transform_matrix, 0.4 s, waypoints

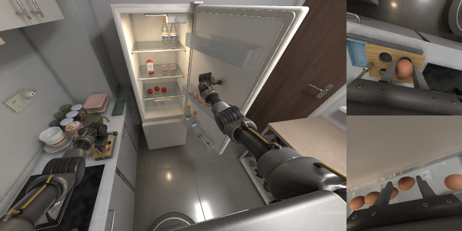R 760 -408 464, 18 -40 -90, -97 -24 -8, 63. L 655 381 228, 1 18 -98, -100 1 -1, 41. Base. Camera 132 -15 975, 70 -14 -70, -19 -98 0
right matrix: 0.186 -0.966 0.179 0.760 -0.884 -0.243 -0.399 -0.408 0.429 -0.084 -0.899 0.464; gripper: 0.063
left matrix: -0.012 -1.000 0.009 0.655 -0.984 0.014 0.177 0.381 -0.177 -0.006 -0.984 0.228; gripper: 0.041
base: 0.000 0.000 0.000

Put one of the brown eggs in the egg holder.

right matrix: 0.105 -0.987 0.121 0.761 -0.930 -0.141 -0.341 -0.407 0.353 -0.077 -0.932 0.438
left matrix: -0.011 -1.000 0.009 0.655 -0.984 0.013 0.177 0.380 -0.177 -0.007 -0.984 0.218; gripper: 0.039
